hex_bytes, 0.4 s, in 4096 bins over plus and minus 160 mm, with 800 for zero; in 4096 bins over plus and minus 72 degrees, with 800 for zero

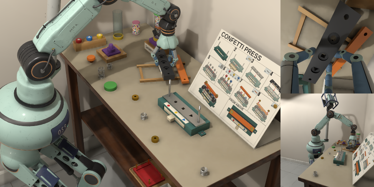R 119 1054 1669, 0 100 0, 99 0 13, 46, tips 0 -42 147, 21 16 144, -19 17 144. Camera 1895, 0 59 81, 100 0 0

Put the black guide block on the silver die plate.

44288654A807802741C718007F180D82F8048097CD7F2813
